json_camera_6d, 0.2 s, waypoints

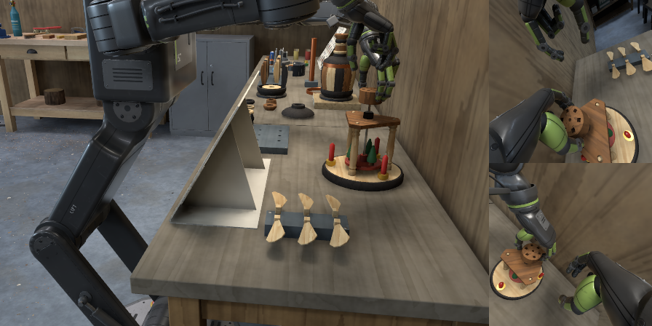R 277 -221 973, -1 93 37, 99 -4 10, 45, tips 15 17 124, 24 77 126, 6 77 125, -10 40 66, -22 40 59. L 328 -179 1115, -3 94 35, -36 -34 87, 60, tips 15 -7 124, 24 -82 126, 7 -82 125, -10 -42 58, -22 -42 52. Base. Camera 464, 1 -93 -36
{"right": {"position": [0.277, -0.221, 0.973], "rotation": [-0.110, -0.366, 0.924, 0.994, -0.035, 0.105], "gripper": 0.045, "thumb": [0.015, 0.017, 0.124], "index": [0.024, 0.077, 0.126], "middle": [0.006, 0.077, 0.125], "ring": [-0.010, 0.040, 0.066], "little": [-0.022, 0.040, 0.059]}, "left": {"position": [0.328, -0.179, 1.115], "rotation": [-0.931, 0.098, -0.351, -0.363, -0.336, 0.869], "gripper": 0.060, "thumb": [0.015, -0.007, 0.124], "index": [0.024, -0.082, 0.126], "middle": [0.007, -0.082, 0.125], "ring": [-0.010, -0.042, 0.058], "little": [-0.022, -0.042, 0.052]}, "base": [0.000, 0.000, 0.000]}

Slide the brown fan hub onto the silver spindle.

{"right": {"position": [0.277, -0.221, 0.972], "rotation": [-0.111, -0.366, 0.924, 0.994, -0.039, 0.104], "gripper": 0.045, "thumb": [0.014, 0.017, 0.125], "index": [0.024, 0.077, 0.126], "middle": [0.006, 0.076, 0.125], "ring": [-0.010, 0.040, 0.065], "little": [-0.021, 0.040, 0.059]}, "left": {"position": [0.328, -0.180, 1.115], "rotation": [-0.931, 0.108, -0.348, -0.363, -0.336, 0.869], "gripper": 0.074, "thumb": [0.015, -0.003, 0.124], "index": [0.024, -0.091, 0.126], "middle": [0.007, -0.091, 0.125], "ring": [-0.010, -0.042, 0.062], "little": [-0.021, -0.039, 0.055]}, "base": [0.000, 0.000, 0.000]}
